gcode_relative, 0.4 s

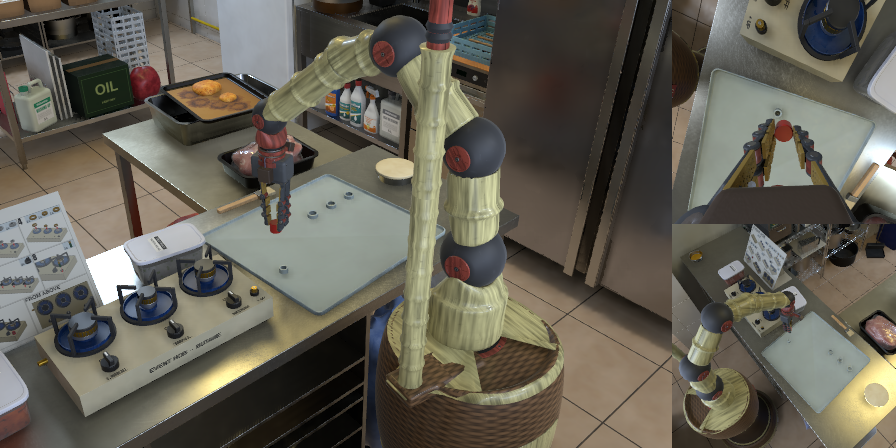R 556 162 1046, 1 -1 -100, 83 56 1, 28. Camera -733 832 1960, 70 -46 -54, -55 -84 1

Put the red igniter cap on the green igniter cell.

G91 G1 X-74.8 Y75.4 Z-6.4 A-0.2 B0.4 C31.9 S20.1
